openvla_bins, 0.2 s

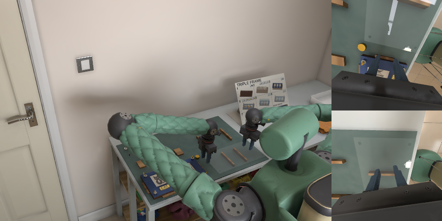R 475 206 1778, -2 85 53, 66 41 -63, 36. L 219 263 1682, -2 85 53, 46 48 -75, 36. Base. Camera 1188, 1 -85 -53

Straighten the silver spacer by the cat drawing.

159 119 145 127 146 140 84 138 130 127 128 128 128 84 128 128 128
